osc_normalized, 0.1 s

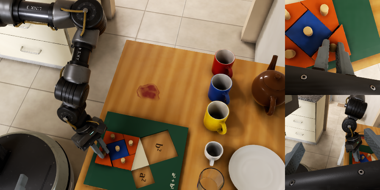R 391 -216 326, -14 97 -18, 91 20 36, 110. L 543 20 46, 47 -25 -84, -46 -89 0, 13. Camera 788 -378 1117, -13 52 -84, 97 24 -1

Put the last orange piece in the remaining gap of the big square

[0.000, 0.000, 0.000, 0.000, 0.000, 0.000, -1.00, 0.006, 0.010, -0.007, 0.000, 0.000, 0.000, 0.99]
